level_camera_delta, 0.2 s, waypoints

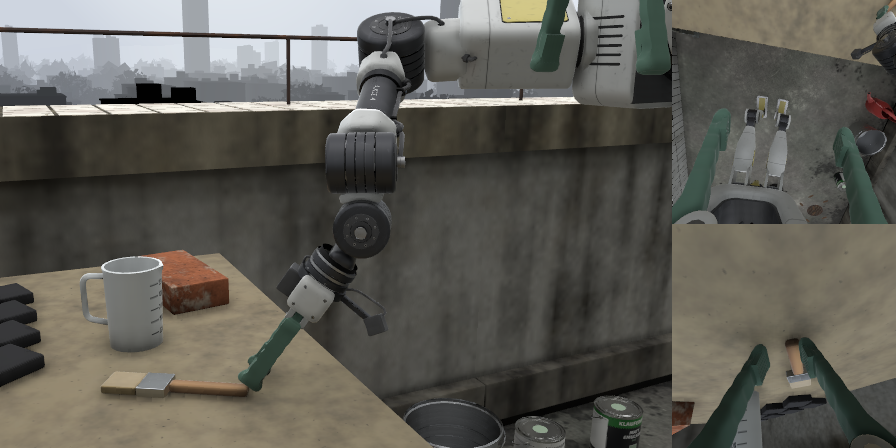R -103 410 852, -56 83 4, -12 -4 -99, 37. L 256 -3 688, 0 100 0, -43 0 90, 124. Camera 1244, 0 23 97, 100 -1 0

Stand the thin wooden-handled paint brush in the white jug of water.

R485514497497499500500 L500500500
